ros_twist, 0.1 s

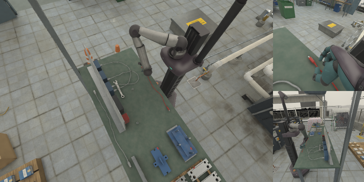R 242 -162 40, 17 -40 -90, -90 -44 3, 11, tips 17 28 106, 18 66 108, 7 43 74, -10 40 66, -21 39 60. Base. Camera 763 498 1227, -25 -36 -90, -87 49 5

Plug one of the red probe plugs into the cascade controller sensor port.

twist: {linear: {x: -0.011, y: 0.000, z: -0.004}, angular: {x: 0.00, y: -0.02, z: -0.05}}
gripper: {position: 0.012}
thumb: {thumb_x: 0.000, thumb_y: 0.000, thumb_z: 0.000}
index: {index_x: 0.000, index_y: 0.000, index_z: 0.000}
middle: {middle_x: 0.000, middle_y: 0.000, middle_z: 0.000}
ring: {ring_x: 0.000, ring_y: 0.000, ring_z: 0.000}
little: {little_x: 0.000, little_y: 0.000, little_z: 0.000}
cmd_vel: {linear: {x: 0.000, y: 0.000}, angular: {z: 0.00}}
